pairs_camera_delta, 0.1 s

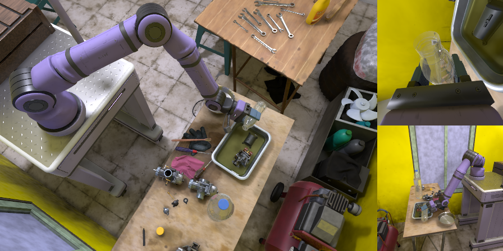R 285 -29 1068, 90 42 10, -29 40 87, 49. Camera 1099, -5 -38 -92

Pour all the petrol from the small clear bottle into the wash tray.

position x=+1 y=+1 z=+1 rotation rx=+3.1 ry=+1.1 rz=+0.5 grip=-3
